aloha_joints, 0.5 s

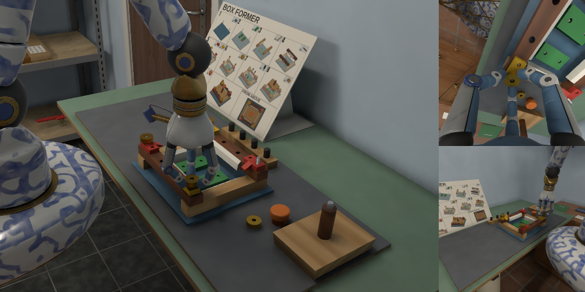R joints -13 17 -36 134 21 33 -39, 364 -109 101, 2 1 -100, 100 -2 2, 22, tips 0 -19 146, 17 8 146, -17 11 146. Torso joints 580. Base. Camera 1 -744 609, 48 71 -51, 84 -54 3
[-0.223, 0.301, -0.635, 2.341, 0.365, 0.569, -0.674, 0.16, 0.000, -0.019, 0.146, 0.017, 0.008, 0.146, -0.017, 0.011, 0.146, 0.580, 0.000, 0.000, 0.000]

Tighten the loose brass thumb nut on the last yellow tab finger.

[-0.450, 0.379, -0.902, 2.340, 0.560, 0.620, 0.238, 0.05, 0.000, -0.003, 0.139, -0.005, 0.001, 0.134, 0.001, -0.004, 0.134, 0.581, 0.000, 0.000, 0.000]
